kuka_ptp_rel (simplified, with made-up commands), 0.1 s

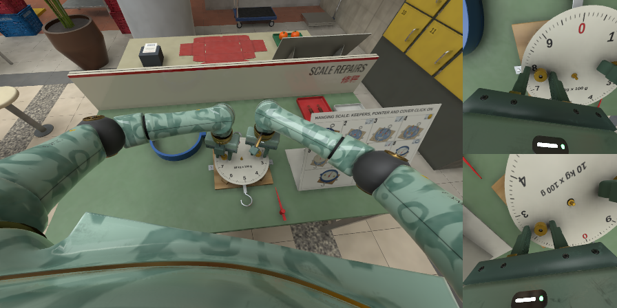R joints 59 9 -76 69 88 -102 -87, 480 -37 66, -1 0 -100, 8 100 0, 38. L joints 60 23 -82 87 89 -98 90, 445 97 66, 0 0 -100, -6 -100 0, 38. Torso joints 410. Base. Head 9 58. Camera 111 11 633, 52 9 -85, 16 -99 0

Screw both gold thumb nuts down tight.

R: PTP_REL {A1 0.15, A2 -0.08, A3 -0.34, A4 0.08, A5 0.02, A6 -0.20, A7 -12.72}
L: PTP_REL {A1 0.03, A2 0.01, A3 -0.01, A4 0.01, A5 0.06, A6 -0.08, A7 12.75}
